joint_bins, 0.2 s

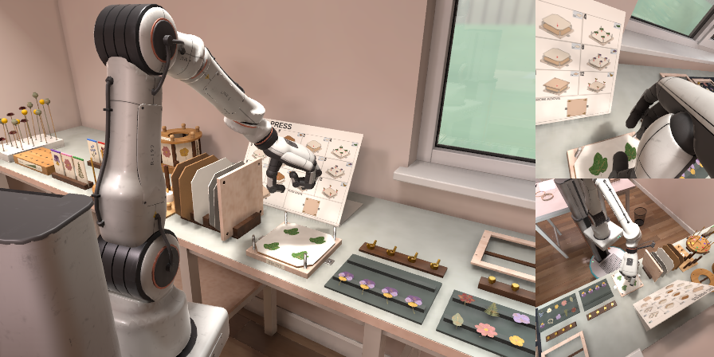R joints 7 6 119 -60 41 84, 609 -151 157, 14 5 -99, 46 -89 2, 26, tips 23 34 155, 23 100 156, 9 62 105, -14 57 94, -30 56 85. Torso joints 477. Base. Camera -459 -381 664, 88 25 -39, 26 -96 -2

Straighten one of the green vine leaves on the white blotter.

128 143 134 106 114 162 50 128 128 128 128 128 128 128 128 128 128 128 128 128 128 128 128 128 128 128
